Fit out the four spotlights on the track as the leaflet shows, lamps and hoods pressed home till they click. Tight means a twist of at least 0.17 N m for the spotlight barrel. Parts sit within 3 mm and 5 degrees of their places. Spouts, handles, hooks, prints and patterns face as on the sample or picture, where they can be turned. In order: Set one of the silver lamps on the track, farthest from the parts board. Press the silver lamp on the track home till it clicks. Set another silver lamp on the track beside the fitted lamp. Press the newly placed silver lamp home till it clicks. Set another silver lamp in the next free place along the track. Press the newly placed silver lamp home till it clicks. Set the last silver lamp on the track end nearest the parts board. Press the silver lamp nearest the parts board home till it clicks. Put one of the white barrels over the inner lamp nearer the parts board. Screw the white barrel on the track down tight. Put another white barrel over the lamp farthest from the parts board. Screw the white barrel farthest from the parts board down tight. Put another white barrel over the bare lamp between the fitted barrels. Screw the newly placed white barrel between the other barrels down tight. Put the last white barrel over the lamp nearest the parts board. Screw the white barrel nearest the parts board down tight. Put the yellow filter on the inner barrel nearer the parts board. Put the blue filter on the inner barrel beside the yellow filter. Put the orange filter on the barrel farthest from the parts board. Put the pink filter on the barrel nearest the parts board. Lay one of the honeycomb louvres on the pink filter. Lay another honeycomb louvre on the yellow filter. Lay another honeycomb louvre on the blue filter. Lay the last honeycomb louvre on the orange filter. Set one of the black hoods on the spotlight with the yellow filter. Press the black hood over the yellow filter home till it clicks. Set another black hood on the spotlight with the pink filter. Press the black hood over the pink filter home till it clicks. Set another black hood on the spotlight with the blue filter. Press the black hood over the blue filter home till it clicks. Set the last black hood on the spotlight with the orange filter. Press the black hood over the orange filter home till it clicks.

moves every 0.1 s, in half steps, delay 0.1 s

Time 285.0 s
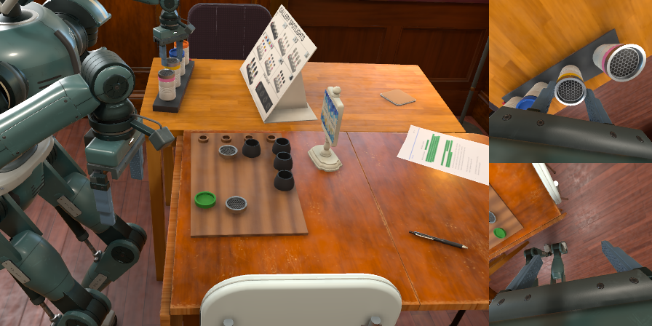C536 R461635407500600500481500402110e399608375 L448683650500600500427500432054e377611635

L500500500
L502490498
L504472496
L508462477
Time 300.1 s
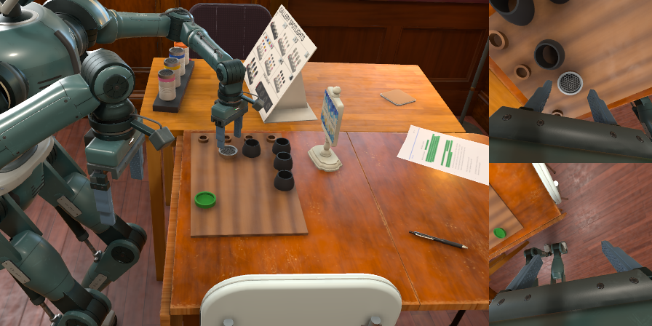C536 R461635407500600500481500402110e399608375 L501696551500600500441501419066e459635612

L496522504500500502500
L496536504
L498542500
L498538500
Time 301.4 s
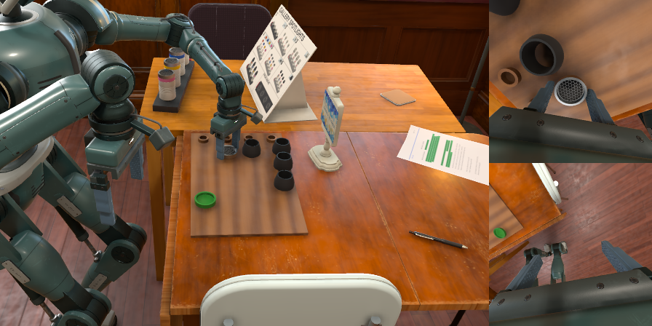C536 R461635407500600500481500402110e399608375 L501707552500600501441500419056e459639611

L500500500500500500493
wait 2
L500500500500500500493
L500488500498500500504
L500470500
L500448502500500498500e499474510
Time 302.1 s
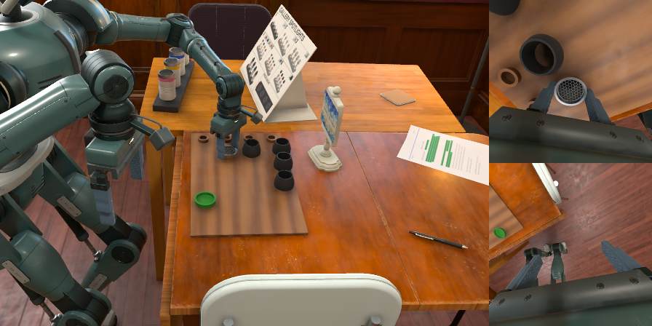C536 R461635407500600500481500402110e399608375 L501705552499600500441499419054e458638612

L497430508e495468515
L491428531500502500500e481464530
L480442564
L473462591500504502500
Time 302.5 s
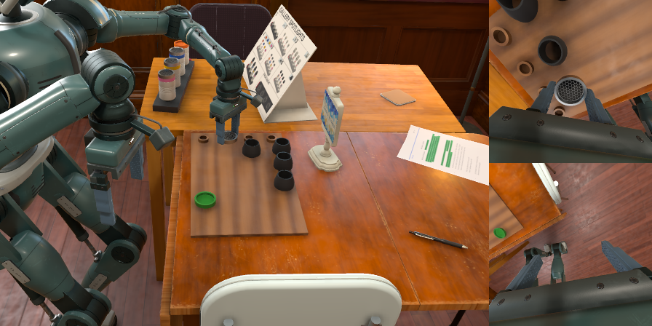C536 R461635407500600500480500402110e399608375 L500692556501600500440500420054e454631618

L466472604500506500500
L466480608500506500500
L464482610500506500500
L464482610502506502500
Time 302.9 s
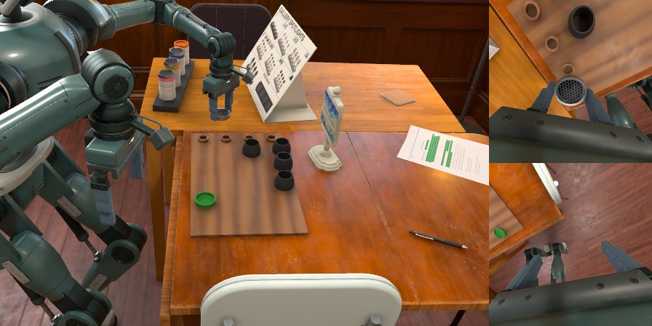C536 R461635407500600500481500402110e399608375 L493686577501600499437500422054e436626631

L464482610502506502500
L466482608502506500500
L466482610500506500500
L466482610500506500500
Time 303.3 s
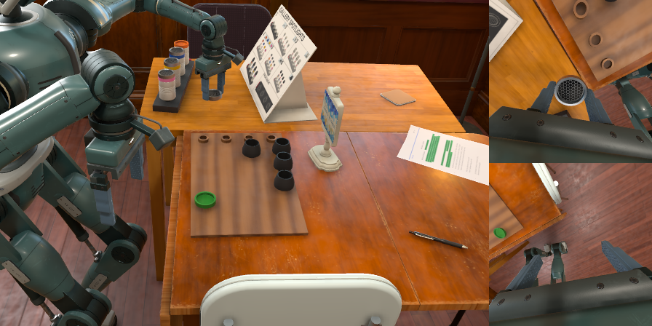C536 R461635407500600500481500402110e399608375 L485682600500600499434500425054e418620638

L464482610502506500500
L464482608502506500500
L466482610502506500500e442490504
L466482610500506502500e452494501
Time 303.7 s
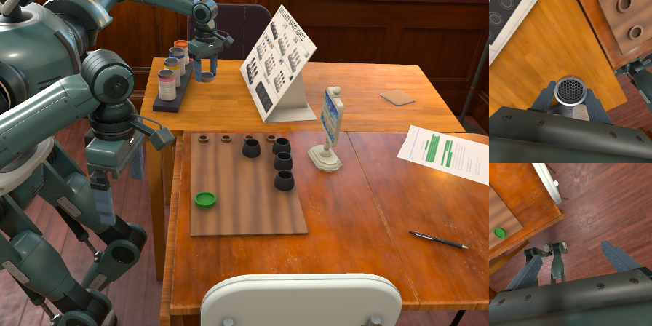C536 R461635407500600500481500402110e399608375 L478678623501600500431500428054e403616639

L466482608500506502500
L462484610502506502500
L464486610502506500500
L464490610502506500500
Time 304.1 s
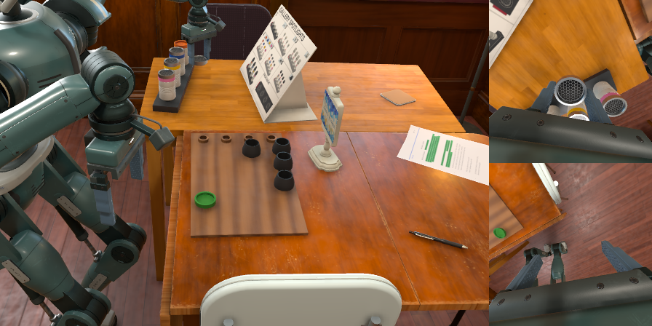C536 R461635407500600500481500402110e399608375 L471675643500600499428499431054e397614639

L464494610502506500500
L464498610502506500500
L464502610500506500500
L466506608500506500500
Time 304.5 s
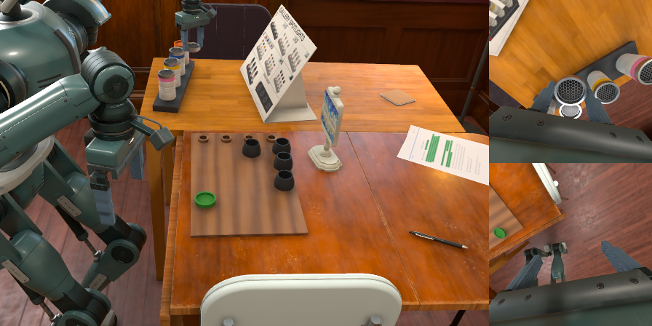C536 R461635407500600500481500402110e399608375 L463674669500600499425500434054e395613639

L468508604502506502500
L472510587502506502500e532514501
L480508562e528518501
L488506537502502500500e516512500
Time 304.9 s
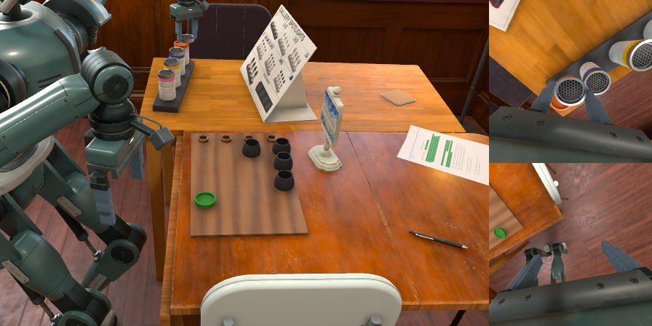C536 R461635407500600500480500402110e399608375 L456675689500600499422499437054e402616639

L496502516e506504499
Le502498500
hold
hold
